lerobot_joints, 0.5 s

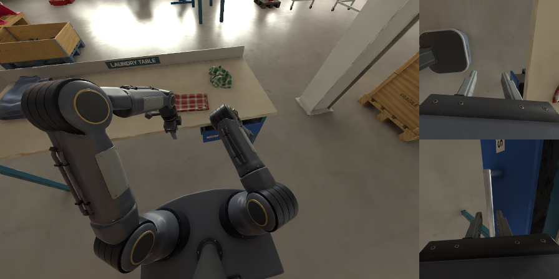R joints -11 90 -54 92 -36 -43 -35, 563 -314 704, 59 0 -81, 81 1 59, 27. L joints -27 43 -11 92 -14 53 108, 489 75 976, 0 0 -100, 99 -17 0, 49. Torso joints 570. Base. Head -12 57. Camera 42 -14 1570, 53 -11 -84, -20 -98 0
{"right_j1.pos": -10.8, "right_j2.pos": 89.8, "right_j3.pos": -54.1, "right_j4.pos": 91.9, "right_j5.pos": -35.8, "right_j6.pos": -42.6, "right_j7.pos": -35.3, "right_grip.pos": 25, "left_j1.pos": -26.8, "left_j2.pos": 43.0, "left_j3.pos": -11.4, "left_j4.pos": 91.9, "left_j5.pos": -14.4, "left_j6.pos": 53.0, "left_j7.pos": 107.6, "left_grip.pos": 44, "t1.pos": 570.0, "forward.pos": 0.0, "left.pos": 0.0, "turn_left.pos": 0.0, "pan.pos": -11.6, "tilt.pos": 57.4}

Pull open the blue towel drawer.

{"right_j1.pos": -8.8, "right_j2.pos": 93.1, "right_j3.pos": -53.8, "right_j4.pos": 85.5, "right_j5.pos": -35.9, "right_j6.pos": -40.0, "right_j7.pos": -33.2, "right_grip.pos": 23, "left_j1.pos": -26.7, "left_j2.pos": 43.1, "left_j3.pos": -11.4, "left_j4.pos": 91.9, "left_j5.pos": -14.5, "left_j6.pos": 52.9, "left_j7.pos": 107.6, "left_grip.pos": 44, "t1.pos": 570.8, "forward.pos": -0.1, "left.pos": 0.0, "turn_left.pos": 0.0, "pan.pos": -11.6, "tilt.pos": 57.4}
